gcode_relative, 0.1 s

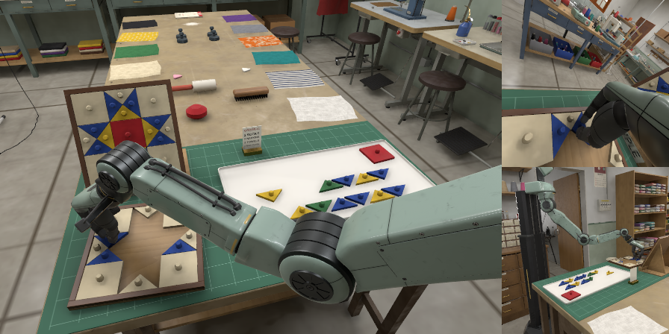R 785 241 34, 0 0 -100, 97 23 0, 3, tips 19 40 149, 21 70 150, 8 53 80, -14 50 71. Base. Camera 245 339 583, 53 -57 -63, -73 -69 0

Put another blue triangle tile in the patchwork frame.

G91 G1 X0.0 Y0.0 Z0.0 A0.0 B0.0 C0.0 S7.7
M100 (thumb) 0.0 -2.3 0.0
M100 (index) -0.5 2.6 -0.1
